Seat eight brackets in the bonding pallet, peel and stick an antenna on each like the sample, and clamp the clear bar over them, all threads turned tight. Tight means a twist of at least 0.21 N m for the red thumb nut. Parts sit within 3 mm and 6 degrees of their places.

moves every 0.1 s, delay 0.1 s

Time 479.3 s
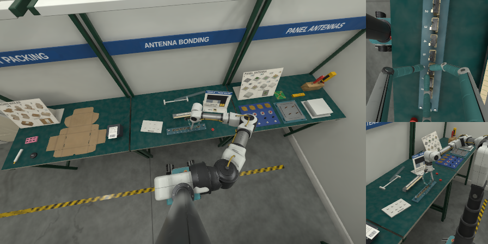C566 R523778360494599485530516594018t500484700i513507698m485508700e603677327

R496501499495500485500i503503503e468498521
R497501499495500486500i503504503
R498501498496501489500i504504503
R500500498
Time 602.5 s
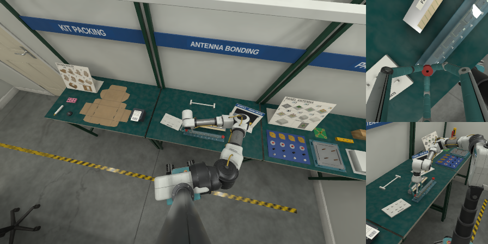C566 R510774352500600499484499401020t500484698i515509699m485508699e596684329

R499498498501576500500t500524491i467482484m530484486
R499498497500576500500t500525490i465481483m532483485e502514492
R498498498500577500500
R498498498500577500500
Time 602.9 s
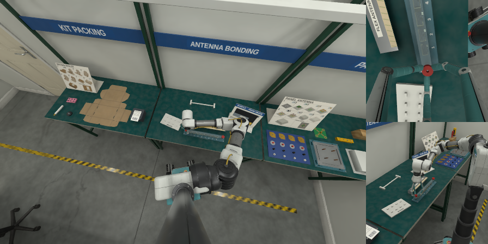C566 R510774352500600500417500444020t500485698i515509699m486508698e596689326

R498498498500576500500
R498498498500576500500
R497498498500576500500
R497498498500577500500
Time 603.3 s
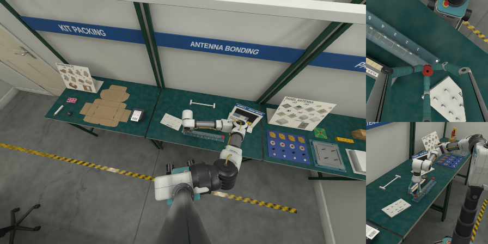C566 R510774352500600500403500523020t500485698i516509699m486508698e596695323

R497497498500577500500e497518490
R497497499500577500500
R497497499500573500500
R497498499500553500500
